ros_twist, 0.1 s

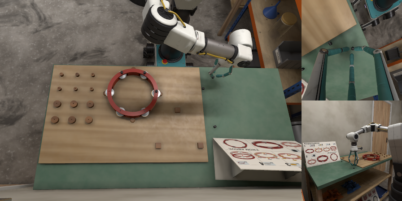R 403 156 46, -1 -1 -100, -54 84 0, 19, tips 0 -16 199, 14 8 200, -14 8 200. Base. Camera 900 -238 1020, -33 5 -94, 0 100 6

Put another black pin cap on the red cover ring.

twist: {linear: {x: 0.000, y: 0.000, z: 0.000}, angular: {x: 0.00, y: 0.00, z: 0.00}}
gripper: {position: 0.019}
thumb: {thumb_x: 0.000, thumb_y: 0.000, thumb_z: 0.000}
index: {index_x: 0.000, index_y: 0.000, index_z: 0.000}
middle: {middle_x: 0.000, middle_y: 0.000, middle_z: 0.000}
cmd_vel: {linear: {x: 0.000, y: 0.000}, angular: {z: 0.00}}
